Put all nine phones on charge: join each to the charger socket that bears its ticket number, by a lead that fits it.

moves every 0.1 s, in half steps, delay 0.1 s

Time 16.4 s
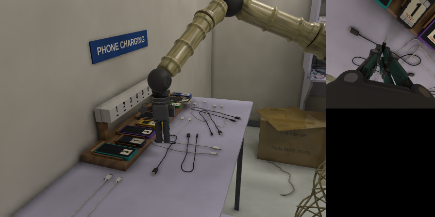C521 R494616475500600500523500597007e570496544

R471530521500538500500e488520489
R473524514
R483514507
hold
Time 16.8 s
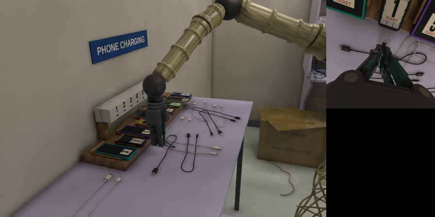C521 R489622478500600500539500592007e568500542

hold
hold
R494504500
R486508502500502500500
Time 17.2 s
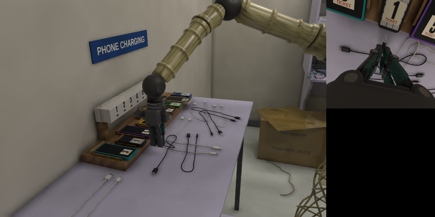C521 R488622478500600500539500592007e568500542

R486508502
R488504503
R491500505
R489498505
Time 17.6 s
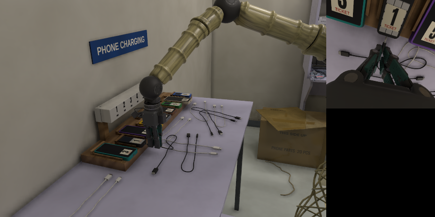C521 R485623479500600500539500592007e567502541

R487498506
R483500507
R479500508
R479500508
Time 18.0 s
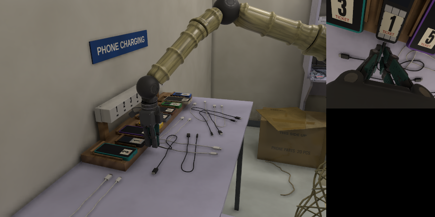C521 R482623480500600500539500592007e566504541

R485500506
hold
hold
R494500502
R500500500501500504512
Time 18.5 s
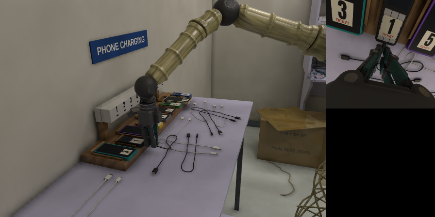C521 R482623480501600499539500592007e566505541

hold
R500498500
hold
R502496499
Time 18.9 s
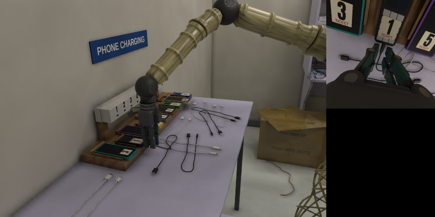C521 R482623481500600500539500592020e566504541

R504476499e504490507
R503452497500496500528e510480512
R505434488500474500500e512474511
R508434477500452500500e509480510
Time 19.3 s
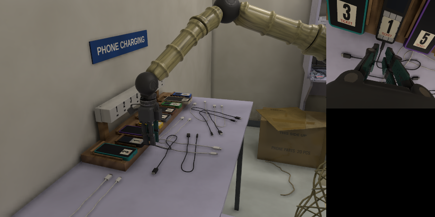C521 R482616480500600500536500593034e568500543

R509458466500436500500e501498504
R509486460500426500500e495512497
R508506458500424500500e488526495
R509516460500424500500e486530494
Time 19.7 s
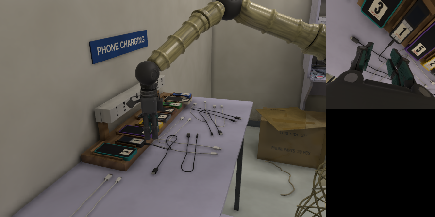C521 R484608473500600500487500599048e568502543

R508522464500424500500e486532494
R506522465500424500500e486534494
R506526465500424500500e487534491
R508528464500424500500e486536489
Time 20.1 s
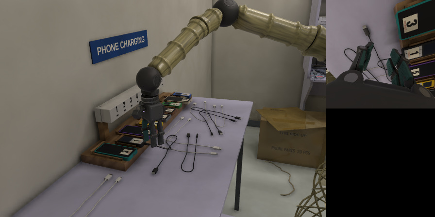C521 R485613465500600500435500576048e565509541

R507532460500424500500e486540488
R507538460500430500500e485542484
R507538467498452501500
R505532475498478501500
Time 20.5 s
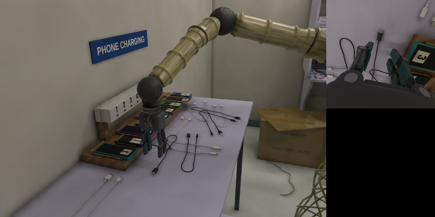C521 R487621457500600501405500533048e561517538

R502516487500492500500
R503506495
hold
hold
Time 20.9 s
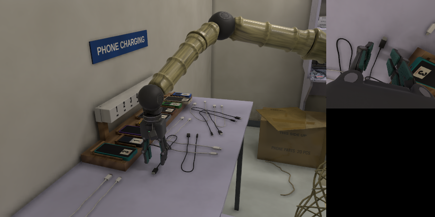C521 R487624454500600500404500526048e561519537

hold
hold
R499510498500506500476
R501524498501510502500
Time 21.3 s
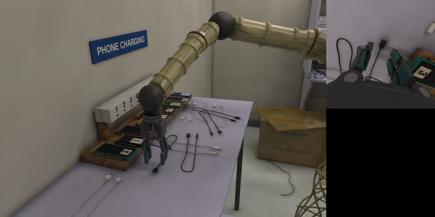C521 R487624454500600500404500527048e561519537

R501532498501510502500
R501532498500510500500
R502526499
R502518499
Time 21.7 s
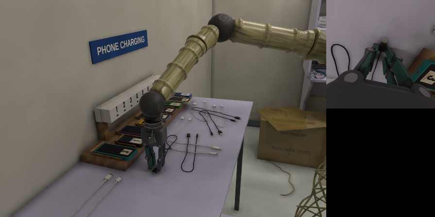C521 R488631454500600500406500534024e560521534

hold
hold
R500502500500500500476
hold
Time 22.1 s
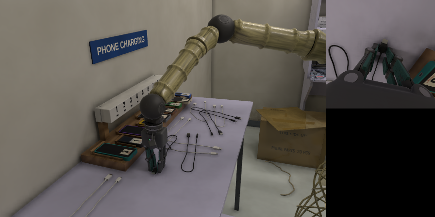C521 R488632454500600500406500534022e560522534

hold
hold
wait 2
R501478498e503496512
R501450502500504500500e507480517
